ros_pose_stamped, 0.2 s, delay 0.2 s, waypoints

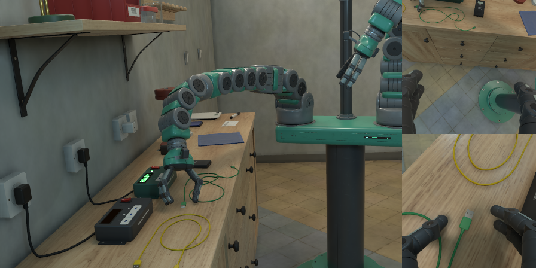R 945 -339 823, 46 27 -85, 72 -67 18, 63, tips 0 -39 144, 12 38 147, -12 43 146. L 523 58 1111, 8 -56 -82, -96 -25 8, 126, tips 0 75 145, 12 -74 147, -12 -74 147. Camera 1986 240 1279, -88 -42 -22, -42 91 -8
right_pose: {position: {x: 0.9455, y: -0.3393, z: 0.8232}, orientation: {x: -0.871, y: -0.408, z: -0.274, w: 0.025}}
right_gripper: {position: 0.0630}
right_thumb: {thumb_x: 0.0000, thumb_y: -0.0392, thumb_z: 0.1444}
right_index: {index_x: 0.0115, index_y: 0.0385, index_z: 0.1465}
right_middle: {middle_x: -0.0115, middle_y: 0.0433, middle_z: 0.1459}
left_pose: {position: {x: 0.5229, y: 0.0580, z: 1.1107}, orientation: {x: 0.762, y: -0.575, z: 0.211, w: 0.211}}
left_gripper: {position: 0.1261}
left_thumb: {thumb_x: 0.0000, thumb_y: 0.0752, thumb_z: 0.1454}
left_index: {index_x: 0.0115, index_y: -0.0741, index_z: 0.1465}
left_middle: {middle_x: -0.0115, middle_y: -0.0741, middle_z: 0.1465}

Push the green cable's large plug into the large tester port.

right_pose: {position: {x: 0.9443, y: -0.3396, z: 0.8471}, orientation: {x: -0.870, y: -0.408, z: -0.274, w: 0.024}}
right_gripper: {position: 0.0679}
right_thumb: {thumb_x: 0.0000, thumb_y: -0.0430, thumb_z: 0.1453}
right_index: {index_x: 0.0115, index_y: 0.0380, index_z: 0.1465}
right_middle: {middle_x: -0.0115, middle_y: 0.0375, middle_z: 0.1465}
left_pose: {position: {x: 0.5233, y: 0.0582, z: 1.1108}, orientation: {x: 0.762, y: -0.575, z: 0.211, w: 0.210}}
